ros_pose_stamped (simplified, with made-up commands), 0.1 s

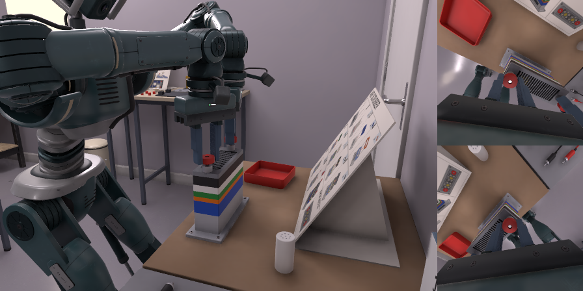R 414 -208 173, 0 0 -100, -69 -73 0, 29. L 437 -65 173, 0 0 -100, 10 -100 0, 28. Base. Camera 573 -823 393, -20 93 -30, 98 21 -1
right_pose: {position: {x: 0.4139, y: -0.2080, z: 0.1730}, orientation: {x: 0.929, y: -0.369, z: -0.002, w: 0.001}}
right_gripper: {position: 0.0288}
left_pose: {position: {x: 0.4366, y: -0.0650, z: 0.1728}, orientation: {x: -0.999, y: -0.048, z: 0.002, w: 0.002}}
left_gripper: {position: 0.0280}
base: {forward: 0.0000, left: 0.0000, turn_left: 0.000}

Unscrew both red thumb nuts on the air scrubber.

right_pose: {position: {x: 0.4168, y: -0.2081, z: 0.1729}, orientation: {x: 0.991, y: -0.135, z: -0.001, w: -0.003}}
right_gripper: {position: 0.0204}
left_pose: {position: {x: 0.4360, y: -0.0657, z: 0.1727}, orientation: {x: -0.960, y: -0.280, z: 0.002, w: 0.002}}
left_gripper: {position: 0.0201}
base: {forward: 0.0000, left: -0.0002, turn_left: 0.000}
